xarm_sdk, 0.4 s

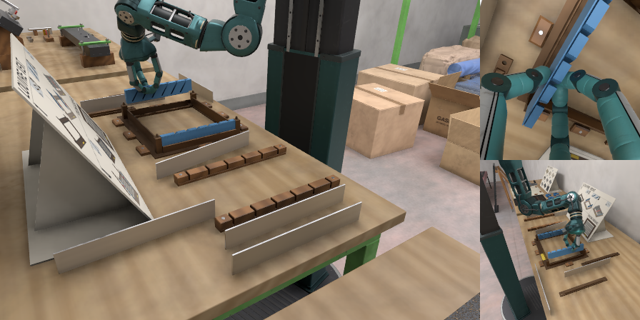R 207 -320 78, -19 3 -98, 26 97 -2, 5, tips 0 -20 152, 5 3 151, -6 3 147. Base. Camera 794 558 399, -66 -59 -47, -67 74 1
arm.set_servo_cartesian([207.1, -319.8, 78.1, -178.8, -11.0, 164.9])
arm.set_gripper_position(29)
arm.move_thumb(0.0, -20.0, 152.2)
arm.move_index(5.1, 2.9, 151.1)
arm.move_middle(-5.7, 3.3, 147.2)
base.move(0.0, 0.0, 0.0)

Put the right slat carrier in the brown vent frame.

arm.set_servo_cartesian([209.4, -320.2, 69.8, -178.3, -10.8, 164.9])
arm.set_gripper_position(106)
arm.move_thumb(0.0, 8.0, 136.4)
arm.move_index(-23.8, -13.9, 123.8)
arm.move_middle(15.2, -8.6, 129.3)
